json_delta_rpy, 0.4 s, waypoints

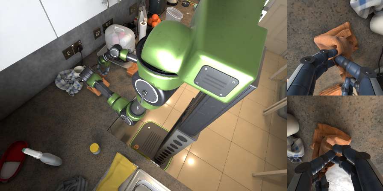R 601 -13 1040, 11 17 -98, -83 -53 -18, 0, tips 0 -7 144, 12 4 146, -12 -4 144. L 601 89 1041, 10 -18 -98, 84 -50 18, 0, tips 0 9 143, 12 -3 146, -12 -4 146. Base. Camera 3 482 1903, 23 -49 -84, -84 -54 9

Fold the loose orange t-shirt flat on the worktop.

{"right": {"position": {"x": -15.1, "y": -0.6, "z": -31.7}, "thumb": {"thumb_x": 0.0, "thumb_y": 24.9, "thumb_z": -15.6}, "index": {"index_x": 0.0, "index_y": -21.5, "index_z": -12.0}, "middle": {"middle_x": 0.0, "middle_y": -16.7, "middle_z": -10.8}}, "left": {"position": {"x": -15.4, "y": 0.3, "z": -32.1}, "rotation": {"roll": 0.6, "pitch": 0.1, "yaw": -0.4}, "thumb": {"thumb_x": 0.0, "thumb_y": -25.3, "thumb_z": -15.0}, "index": {"index_x": 0.0, "index_y": 21.6, "index_z": -12.5}, "middle": {"middle_x": 0.0, "middle_y": 21.2, "middle_z": -12.3}}, "base": {"forward": -0.1, "left": -0.1, "turn_left": 0.0}}
